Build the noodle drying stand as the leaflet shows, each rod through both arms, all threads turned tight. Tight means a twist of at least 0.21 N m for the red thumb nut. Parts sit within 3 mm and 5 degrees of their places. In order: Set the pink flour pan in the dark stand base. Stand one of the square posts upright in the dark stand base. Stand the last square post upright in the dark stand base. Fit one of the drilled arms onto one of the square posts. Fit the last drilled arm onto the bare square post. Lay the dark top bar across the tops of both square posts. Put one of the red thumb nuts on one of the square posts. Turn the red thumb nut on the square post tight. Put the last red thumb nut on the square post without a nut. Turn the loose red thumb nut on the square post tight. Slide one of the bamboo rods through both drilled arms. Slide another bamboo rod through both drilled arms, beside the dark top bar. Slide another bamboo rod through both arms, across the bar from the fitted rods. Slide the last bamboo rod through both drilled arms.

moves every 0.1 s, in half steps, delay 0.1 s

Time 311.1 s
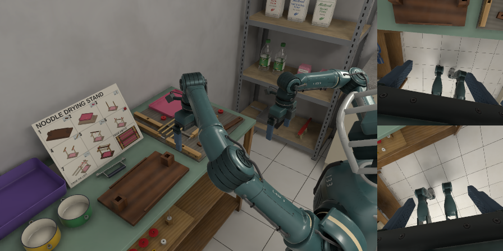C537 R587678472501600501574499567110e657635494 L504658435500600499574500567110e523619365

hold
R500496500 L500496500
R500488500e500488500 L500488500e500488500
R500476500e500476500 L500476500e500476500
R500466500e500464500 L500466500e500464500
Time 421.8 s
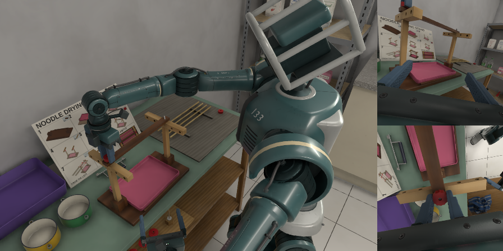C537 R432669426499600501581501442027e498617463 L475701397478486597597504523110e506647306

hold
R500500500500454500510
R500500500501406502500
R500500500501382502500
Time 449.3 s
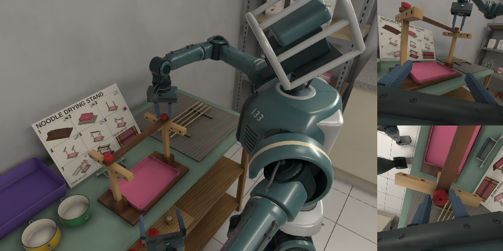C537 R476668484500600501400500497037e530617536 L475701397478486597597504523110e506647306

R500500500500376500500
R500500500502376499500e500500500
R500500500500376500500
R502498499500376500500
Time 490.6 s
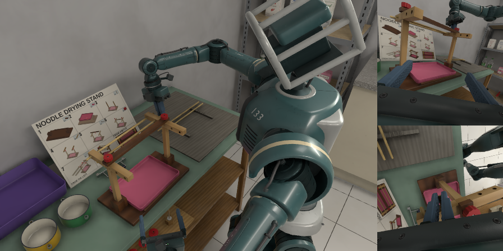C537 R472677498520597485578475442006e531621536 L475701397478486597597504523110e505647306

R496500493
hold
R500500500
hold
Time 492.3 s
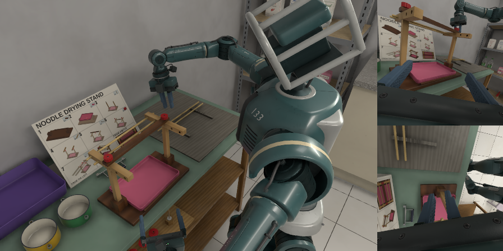C537 R480676515517598486595480474020e542620542 L475701397478486597597504523110e506647306

R544536590494422518500
R546538587496420518500
R545538585498418517500
R545538585501418518500
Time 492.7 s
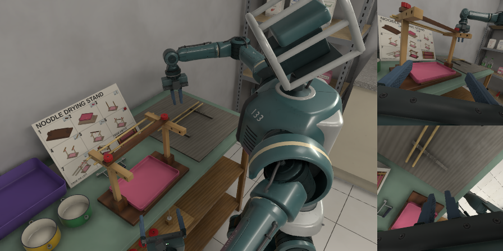C537 R490683534511599490595492530020e557623548 L475701397478486597597504523110e506647306

R543538586503418518500
R545538585505416517500
R545540583506416515500
R545540583510416514500
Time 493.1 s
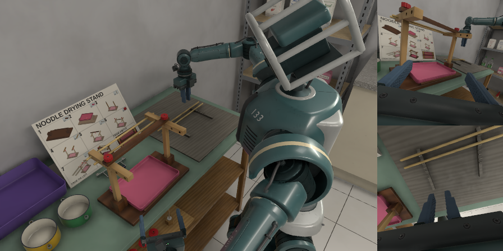C537 R499691552503600496562501578020e570624550 L475701397478486597597504523110e506647306

R545540583514418515500
R545540585516418512500
R548540587518418512500
R548540587521418511500
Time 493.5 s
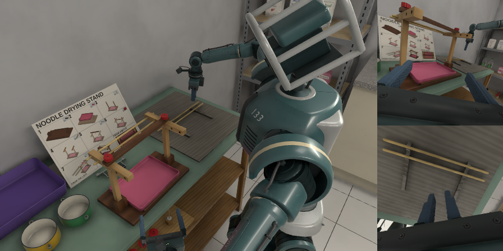C537 R509700569494600504508496600020e581623550 L475701397478486597597504523110e506647306

R549540586523420508500
R549538586527422507500
R549540586529424507500
R545538579530430505500
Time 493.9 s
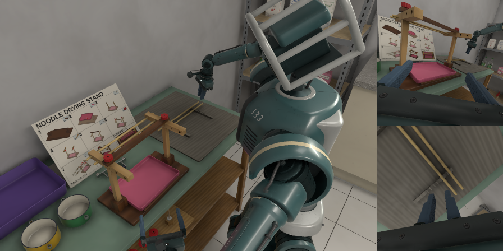C537 R519708588483597514454479586020e588622549 L475701397478486597597504523110e506647306

R538534567528440503500
R519532542521460501500
R502530522512480499500
R493520506504492499500
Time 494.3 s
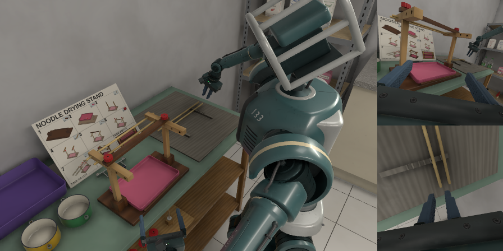C537 R525715599475594522427467559020e590622548 L475701397478486597597504523110e506647306

hold
hold
R500500500
R500504500
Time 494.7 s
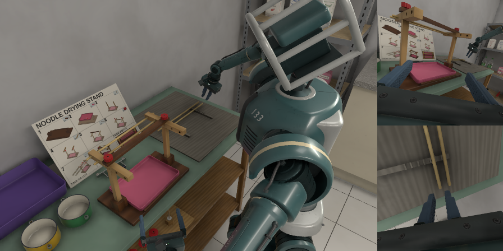C537 R525717600475594522426466558020e588623549 L475701397478486597597504523110e506647306

R495520503
R490536509
R486544510
R488540509
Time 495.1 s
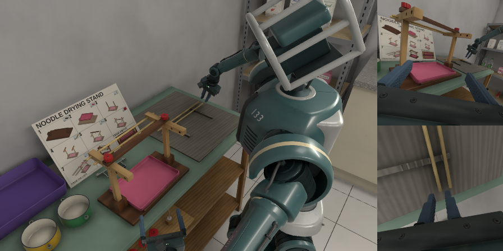C537 R523722601475594522426466558020e584625549 L475701397478486597597504523110e506647306

R492534508
R493528506
R495520505
R495512503
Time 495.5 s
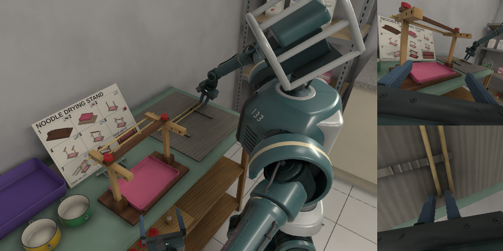C537 R521729603475594522425466558020e578629549 L475701397478486597597504523110e506647306

R499506502
hold
hold
R500500500500500500479
hold
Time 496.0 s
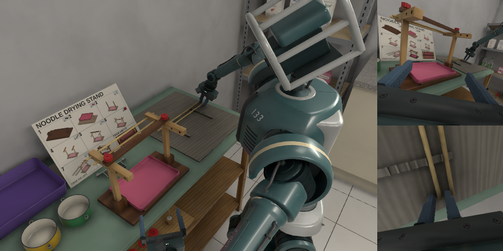C537 R521730603475594522425466558020e576630549 L475701397478486597597504523110e506647306

hold
hold
hold
hold
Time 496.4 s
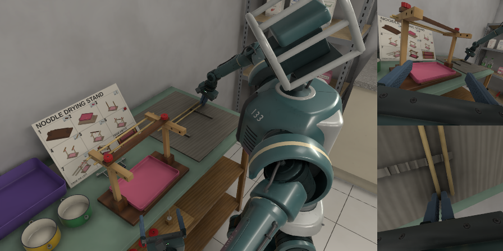C537 R521730603475594522425466558006e576630549 L475701397478486597597504523110e506647306

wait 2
R500470500
R501438498
R507410486496502493500
R515402469492502486500
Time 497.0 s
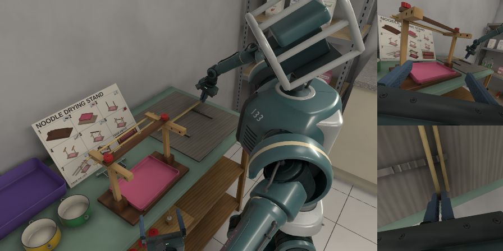C537 R522722603475594522425467558006e580627549 L475701397478486597597504523110e506647306

R527402452489502480500
R537410435486502479500
R544420422485500481500
R546428414485498483500e561482482
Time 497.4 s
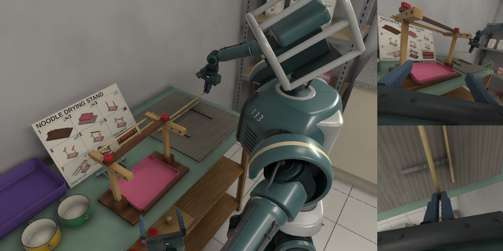C537 R527702592489598515423482561006e592620548 L475701397478486597597504523110e506647306

R547434411484496486500e557490481
R544436408484496486500e556486477
R544438406485494489500e554484476
R542440406488494493500
